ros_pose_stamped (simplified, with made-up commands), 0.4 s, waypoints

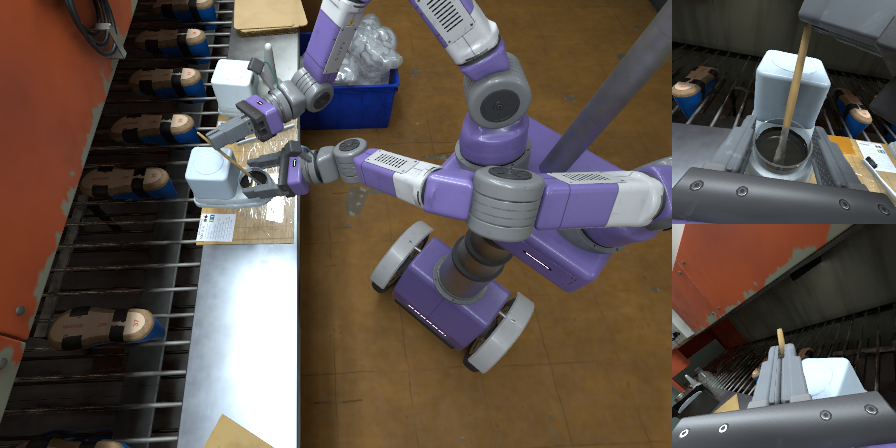R 462 -506 268, 98 -18 0, -17 -92 -35, 5. L 436 -460 159, 63 -72 -31, -75 -66 0, 63. Camera 669 -14 838, -35 -31 -88, -67 74 1
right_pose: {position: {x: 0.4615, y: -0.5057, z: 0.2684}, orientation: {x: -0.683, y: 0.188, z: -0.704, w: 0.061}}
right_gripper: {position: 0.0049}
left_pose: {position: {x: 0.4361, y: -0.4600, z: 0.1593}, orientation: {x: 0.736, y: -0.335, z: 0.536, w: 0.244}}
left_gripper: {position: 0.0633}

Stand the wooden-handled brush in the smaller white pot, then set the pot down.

right_pose: {position: {x: 0.4617, y: -0.5073, z: 0.2646}, orientation: {x: -0.688, y: 0.195, z: -0.696, w: 0.065}}
right_gripper: {position: 0.0229}
left_pose: {position: {x: 0.4360, y: -0.4599, z: 0.1598}, orientation: {x: 0.735, y: -0.334, z: 0.537, w: 0.244}}
left_gripper: {position: 0.0535}
